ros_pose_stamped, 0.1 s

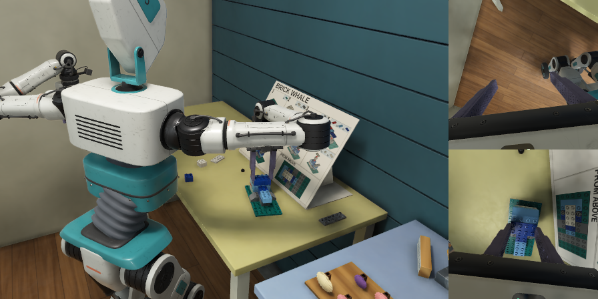R 383 -307 866, 0 -1 -100, 60 -80 1, 56. L 220 440 973, 0 0 -100, 0 -100 0, 128. Base. Camera -715 -742 1569, 78 42 -45, 48 -88 1
right_pose: {position: {x: 0.3829, y: -0.3065, z: 0.8658}, orientation: {x: 0.948, y: 0.318, z: 0.000, w: 0.003}}
right_gripper: {position: 0.0563}
left_pose: {position: {x: 0.2197, y: 0.4399, z: 0.9729}, orientation: {x: 1.000, y: 0.001, z: 0.000, w: 0.001}}
left_gripper: {position: 0.1280}
base: {forward: 0.0000, left: 0.0000, turn_left: 0.000}

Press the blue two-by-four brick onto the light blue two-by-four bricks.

right_pose: {position: {x: 0.3846, y: -0.3089, z: 0.8643}, orientation: {x: 0.948, y: 0.318, z: -0.001, w: 0.002}}
right_gripper: {position: 0.0463}
left_pose: {position: {x: 0.2197, y: 0.4398, z: 0.9730}, orientation: {x: 1.000, y: 0.001, z: 0.000, w: 0.001}}
